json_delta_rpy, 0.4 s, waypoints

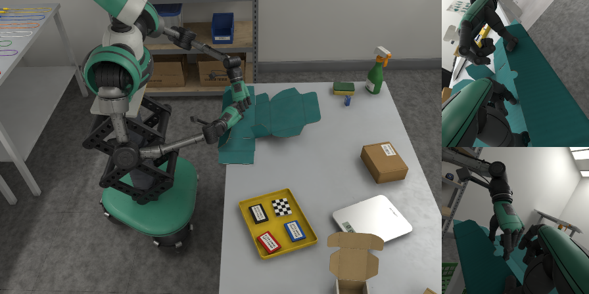R 456 -52 809, 19 62 -76, 51 60 62, 30, tips 16 16 107, 16 79 108, 6 43 74, -10 40 66, -21 39 60. L 493 46 768, 23 2 -97, -9 100 0, 33, tips 15 -14 124, 15 -80 125, 6 -43 75, -10 -40 66, -21 -39 59. Base. Camera 534 -1372 1917, -8 71 -70, 100 5 -6

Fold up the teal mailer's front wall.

{"right": {"position": {"x": -4.5, "y": -1.3, "z": -0.4}, "rotation": {"roll": 0.1, "pitch": -0.1, "yaw": 0.1}, "grip": 0.34, "thumb": {"thumb_x": -6.1, "thumb_y": -2.0, "thumb_z": 1.1}, "index": {"index_x": 0.0, "index_y": 0.0, "index_z": -0.1}, "middle": {"middle_x": 0.5, "middle_y": 0.0, "middle_z": 0.1}, "ring": {"ring_x": -0.2, "ring_y": -0.6, "ring_z": 0.0}, "little": {"little_x": 0.9, "little_y": -0.5, "little_z": 0.1}}, "left": {"position": {"x": -1.3, "y": 1.6, "z": -20.5}, "rotation": {"roll": -0.5, "pitch": 1.2, "yaw": -0.4}, "grip": 0.32, "thumb": {"thumb_x": 6.2, "thumb_y": -2.7, "thumb_z": 0.2}, "index": {"index_x": 1.7, "index_y": 0.5, "index_z": 0.3}, "middle": {"middle_x": 0.0, "middle_y": 0.0, "middle_z": 0.1}, "ring": {"ring_x": -0.1, "ring_y": -0.2, "ring_z": -1.2}, "little": {"little_x": 0.4, "little_y": -0.1, "little_z": -0.3}}, "base": {"forward": -0.2, "left": -0.5, "turn_left": 0.0}}
